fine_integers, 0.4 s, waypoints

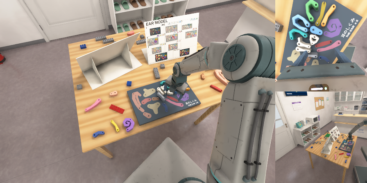R 410 374 85, 0 -1 -100, 12 -99 1, 94. Base. Head 48 58. Camera -30 201 788, 35 39 -85, 74 -67 0
40957,37355,8530,31299,1934,33,9400,0,0,0,8372,10129

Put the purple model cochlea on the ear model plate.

32734,38689,8509,28791,12468,-112,9399,-1,0,1,8349,10130
